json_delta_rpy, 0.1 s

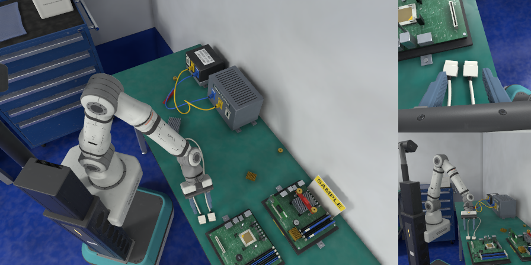R -12 -447 65, -49 -36 -79, -59 81 -1, 52. Base. Camera -368 -507 1142, 53 12 -84, 25 -97 2

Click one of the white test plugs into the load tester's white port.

{"arm": {"position": {"x": -0.4, "y": -0.2, "z": -0.5}}}
